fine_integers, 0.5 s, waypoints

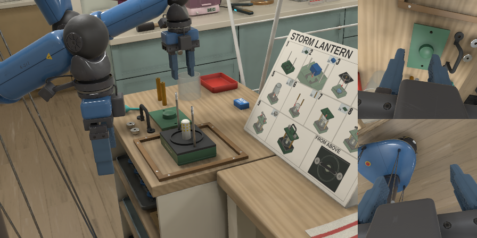R 312 -334 160, 1 -1 -100, 0 -100 1, 94. L 505 117 159, 0 1 -100, -97 -25 -1, 38. Base. Camera 404 -1068 539, 6 91 -40, 99 -10 -8
31193,-33393,16029,31362,39,160,9400,50505,11683,15888,-24788,19145,29,3797,0,0,0

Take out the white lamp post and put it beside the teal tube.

31195,-33394,16027,31369,40,165,9400,48101,-2876,16526,-24833,19190,16,3797,3,-14,-1
